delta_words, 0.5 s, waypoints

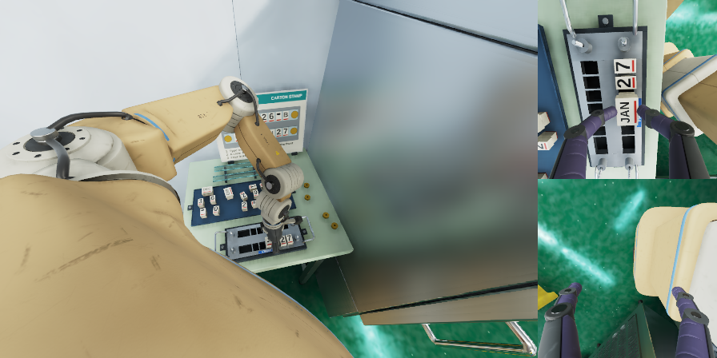R 210 928 -296, 0 100 0, -73 0 68, 126, tips 0 -74 146, 0 74 147. L 11 612 234, 0 100 0, 19 0 -98, 27, tips 0 22 146, 0 -22 147. Base. Head 43 50. Camera 1524, 0 77 64, 100 0 0

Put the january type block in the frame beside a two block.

Rt500500500i500500500 L left 1 away 1 close 15t500491497i500512496 B500500500
